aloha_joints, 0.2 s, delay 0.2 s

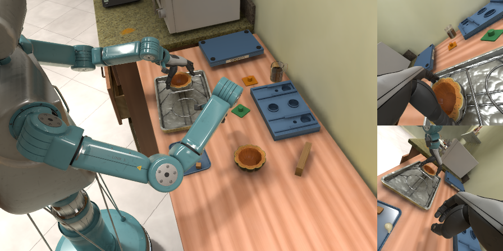R joints 54 32 -27 79 66 -83 -34, 570 -233 123, -1 -1 -100, 57 82 -1, 15, tips 15 32 124, 22 62 125, 5 61 125. L joints 54 12 -50 79 15 -82 51, 598 91 58, 0 0 -100, -99 -11 0, 96, tips 15 17 120, 21 -110 123, 4 -111 123. Torso joints 364. Base. Camera 86 -913 969, 32 61 -72, 84 -54 -9
[0.950, 0.203, -0.881, 1.378, 0.260, -1.427, 0.891, 1.00, 0.015, 0.017, 0.120, 0.021, -0.110, 0.123, 0.004, -0.111, 0.123, 0.939, 0.552, -0.479, 1.376, 1.158, -1.450, -0.592, 0.15, 0.015, 0.032, 0.124, 0.022, 0.062, 0.125, 0.005, 0.061, 0.125, 0.364, 0.000, 0.000, 0.000]

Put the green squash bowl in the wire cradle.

[0.949, 0.203, -0.881, 1.379, 0.260, -1.427, 0.891, 1.00, 0.016, 0.018, 0.120, 0.021, -0.112, 0.121, 0.004, -0.111, 0.123, 0.938, 0.552, -0.479, 1.377, 1.158, -1.450, -0.592, 1.00, 0.014, -0.033, 0.110, 0.021, 0.128, 0.109, 0.004, 0.126, 0.111, 0.364, 0.000, 0.000, 0.000]
